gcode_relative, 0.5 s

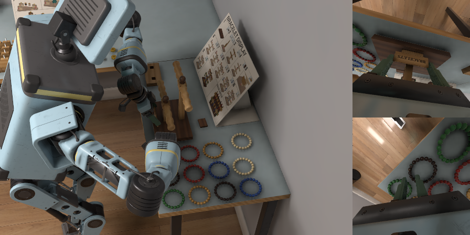R 368 -283 44, 1 -1 -100, 60 80 0, 22. L 411 23 64, 46 -6 -88, 11 99 0, 89. Base. Camera 92 -1253 1481, 21 64 -74, 96 -29 1

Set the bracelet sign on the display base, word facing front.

T2 G91 G1 X0.6 Y-0.3 Z-10.9 A0.0 B-0.5 C-0.2 S79.8
